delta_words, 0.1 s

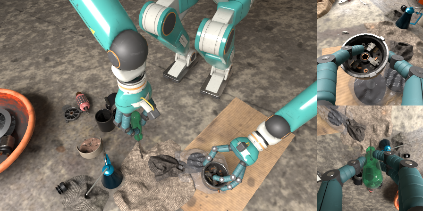R -72 509 351, -3 100 0, -75 -2 -66, 13, tips 0 -15 145, 12 12 145, -12 18 146. L 146 727 314, -79 49 -37, -46 -6 89, 55, tips 0 36 147, 12 -18 144, -12 -53 147. Camera 846, -3 78 63, 100 4 0

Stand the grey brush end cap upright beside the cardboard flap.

R right 0 close 13t500528486i500480490m500472486 L right 1 down 2 away 17 tipnear 4 cw 6 tipright 4 close 15t500479495i500500500m500530498
